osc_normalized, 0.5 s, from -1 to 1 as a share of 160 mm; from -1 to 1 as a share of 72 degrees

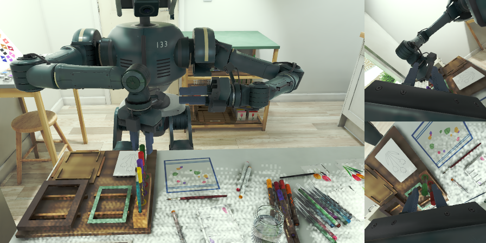R 423 6 160, -1 0 -100, 43 90 0, 34. L 382 124 300, 0 -100 1, -56 -1 -83, 34. Base. Camera 1084 92 601, -88 4 -48, 4 100 0

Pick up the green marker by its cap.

[-0.001, 0.001, -0.078, 0.000, 0.000, 0.000, 0.37, 0.000, 0.000, 0.000, 0.000, 0.000, 0.000, 0.38, 0.000, 0.000, 0.000]
